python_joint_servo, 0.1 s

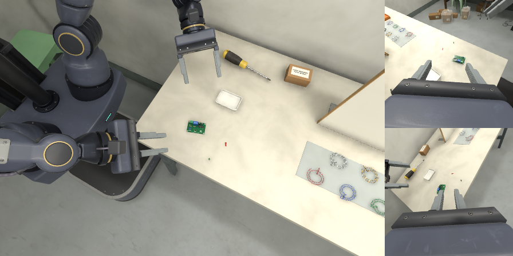R joints -34 19 -11 122 93 9 80, 458 24 152, 53 59 -61, 56 -78 -27, 26. L joints 25 10 -5 115 54 50 49, 453 260 136, 54 -62 -57, -81 -56 -16, 86. Torso joints 420. Camera 612 -83 649, -19 33 -92, 88 47 -2
right.servo_j([-0.589, 0.333, -0.184, 2.133, 1.631, 0.150, 1.400])
right.gripper.move(0.026)
left.servo_j([0.430, 0.168, -0.093, 2.015, 0.946, 0.864, 0.849])
left.gripper.move(0.086)
torso.move(0.420)

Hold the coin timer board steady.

right.servo_j([-0.653, 0.463, -0.061, 2.058, 1.795, -0.120, 1.404])
right.gripper.move(0.018)
left.servo_j([0.427, 0.292, -0.074, 1.979, 0.956, 0.902, 0.798])
left.gripper.move(0.083)
